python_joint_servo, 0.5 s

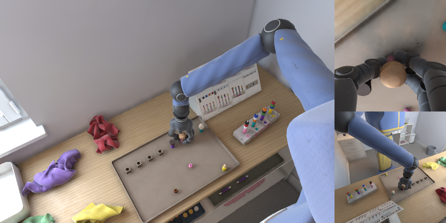R joints 84 39 -121 94 -55 -7 -80, 729 -280 30, 0 1 -100, -72 -70 -1, 9, tips 0 -16 177, 15 16 178, -15 14 178. Torso joints 875. Base. Camera 133 215 1258, 50 -36 -79, -64 -77 -6
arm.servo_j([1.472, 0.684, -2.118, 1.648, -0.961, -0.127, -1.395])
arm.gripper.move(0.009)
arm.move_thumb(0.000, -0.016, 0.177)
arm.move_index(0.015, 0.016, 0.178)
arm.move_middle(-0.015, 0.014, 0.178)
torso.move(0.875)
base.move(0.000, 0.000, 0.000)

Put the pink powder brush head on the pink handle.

arm.servo_j([1.500, 0.699, -2.107, 1.681, -0.990, -0.121, -1.380])
arm.gripper.move(0.000)
arm.move_thumb(0.000, -0.010, 0.175)
arm.move_index(0.015, 0.012, 0.176)
arm.move_middle(-0.015, 0.010, 0.177)
base.move(0.000, 0.000, 0.001)
